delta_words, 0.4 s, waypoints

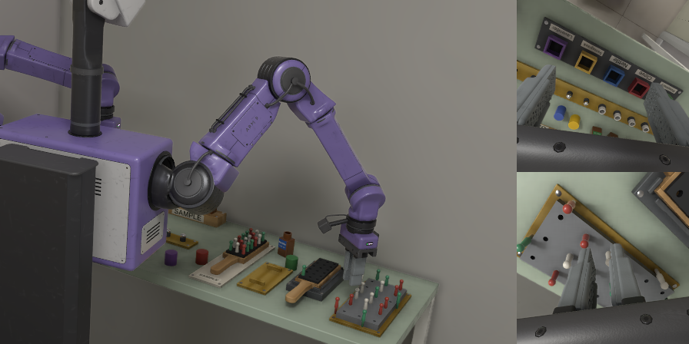R 299 764 1623, 0 100 0, -39 0 92, 19. L -343 615 1835, 0 100 0, -99 0 17, 94. Base. Camera 847, 3 31 95, 99 -10 0

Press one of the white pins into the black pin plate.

R right 41 down 13 near 35 tipaway 0 L right 0 tipaway 0 B500500500
